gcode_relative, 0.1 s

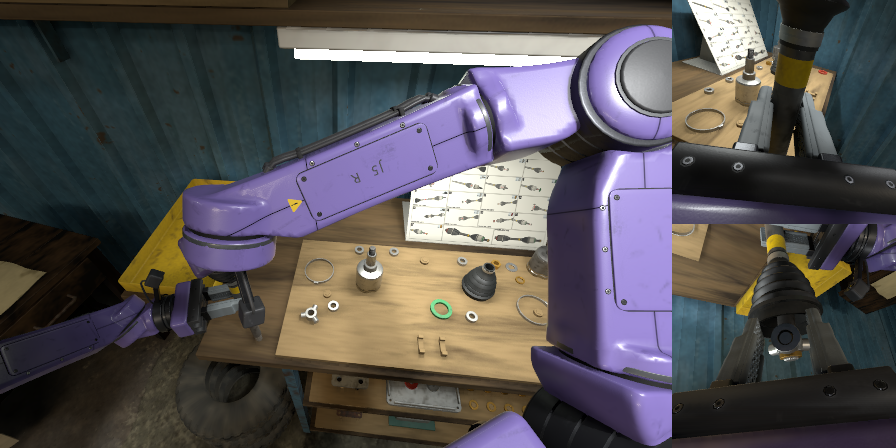R 460 8 361, 60 15 -78, -25 97 -1, 42. L 492 11 191, -16 -99 1, -99 16 0, 25. Base. Head -23 45. Camera 124 -32 713, 65 -28 -71, -40 -92 0

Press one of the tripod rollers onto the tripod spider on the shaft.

T1 G91 G1 X-1.0 Y0.3 Z2.1
T2 G91 G1 X0.0 Y0.0 Z0.0 A0.0 B0.0 C0.0 S14.5
